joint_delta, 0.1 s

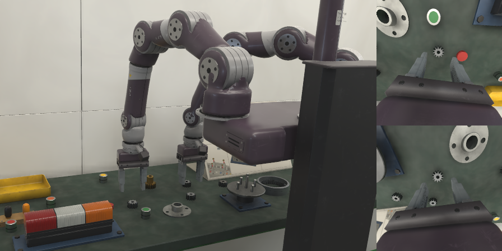R joints -36 69 17 72 1 21 33, 419 73 74, 0 1 -100, -4 100 1, 58. L joints 14 59 30 80 -1 11 -22, 427 282 73, -1 0 -100, 15 99 0, 58. Torso joints 942. Base. Camera -812 741 638, 86 -45 -26, -45 -89 6

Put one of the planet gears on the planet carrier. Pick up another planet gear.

R501552498460500490496500 L499555499458503483493500 B500500500
